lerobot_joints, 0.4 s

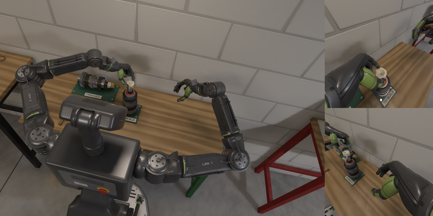R joints 85 72 -60 105 111 -69 24, 449 -241 1062, -16 48 -86, 93 36 2, 46, tips 15 17 124, 24 77 125, 6 77 126, -10 41 66, -21 39 60. L joints 95 41 -78 106 91 -58 55, 475 14 1040, -21 -47 -85, -92 40 1, 19, tips 15 -23 124, 15 -70 125, 7 -45 62, -10 -43 56, -22 -41 51. Torso joints 342. Base. Camera -280 -214 1895, 60 3 -80, 20 -97 12
{"right_j1.pos": 84.6, "right_j2.pos": 72.3, "right_j3.pos": -60.3, "right_j4.pos": 105.5, "right_j5.pos": 111.3, "right_j6.pos": -68.9, "right_j7.pos": 23.6, "right_grip.pos": 48, "right_thumb_x.pos": 14.9, "right_thumb_y.pos": 16.6, "right_thumb_z.pos": 124.3, "right_index_x.pos": 23.7, "right_index_y.pos": 77.1, "right_index_z.pos": 125.3, "right_middle_x.pos": 5.8, "right_middle_y.pos": 77.3, "right_middle_z.pos": 125.7, "right_ring_x.pos": -9.9, "right_ring_y.pos": 40.6, "right_ring_z.pos": 66.0, "right_little_x.pos": -21.4, "right_little_y.pos": 39.2, "right_little_z.pos": 59.7, "left_j1.pos": 95.2, "left_j2.pos": 40.9, "left_j3.pos": -77.8, "left_j4.pos": 105.7, "left_j5.pos": 91.4, "left_j6.pos": -57.7, "left_j7.pos": 54.7, "left_grip.pos": 20, "left_thumb_x.pos": 15.0, "left_thumb_y.pos": -23.2, "left_thumb_z.pos": 124.2, "left_index_x.pos": 15.5, "left_index_y.pos": -69.6, "left_index_z.pos": 125.4, "left_middle_x.pos": 6.5, "left_middle_y.pos": -45.0, "left_middle_z.pos": 62.5, "left_ring_x.pos": -9.6, "left_ring_y.pos": -42.9, "left_ring_z.pos": 55.8, "left_little_x.pos": -21.7, "left_little_y.pos": -41.4, "left_little_z.pos": 51.0, "t1.pos": 342.1, "forward.pos": 0.0, "left.pos": 0.0, "turn_left.pos": 0.0}

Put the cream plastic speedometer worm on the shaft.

{"right_j1.pos": 84.6, "right_j2.pos": 72.3, "right_j3.pos": -60.3, "right_j4.pos": 105.4, "right_j5.pos": 111.3, "right_j6.pos": -68.9, "right_j7.pos": 23.5, "right_grip.pos": 48, "right_thumb_x.pos": 15.0, "right_thumb_y.pos": 17.2, "right_thumb_z.pos": 124.5, "right_index_x.pos": 23.2, "right_index_y.pos": 77.5, "right_index_z.pos": 125.4, "right_middle_x.pos": 5.8, "right_middle_y.pos": 76.9, "right_middle_z.pos": 125.6, "right_ring_x.pos": -9.9, "right_ring_y.pos": 40.6, "right_ring_z.pos": 65.4, "right_little_x.pos": -21.1, "right_little_y.pos": 39.2, "right_little_z.pos": 59.2, "left_j1.pos": 94.9, "left_j2.pos": 41.0, "left_j3.pos": -77.8, "left_j4.pos": 105.8, "left_j5.pos": 91.4, "left_j6.pos": -57.3, "left_j7.pos": 54.6, "left_grip.pos": 4, "left_thumb_x.pos": 18.0, "left_thumb_y.pos": -40.2, "left_thumb_z.pos": 120.2, "left_index_x.pos": 17.5, "left_index_y.pos": -52.8, "left_index_z.pos": 121.2, "left_middle_x.pos": 6.5, "left_middle_y.pos": -45.0, "left_middle_z.pos": 62.4, "left_ring_x.pos": -9.7, "left_ring_y.pos": -43.1, "left_ring_z.pos": 55.6, "left_little_x.pos": -20.9, "left_little_y.pos": -40.5, "left_little_z.pos": 51.7, "t1.pos": 342.1, "forward.pos": 0.1, "left.pos": 0.0, "turn_left.pos": 0.0}
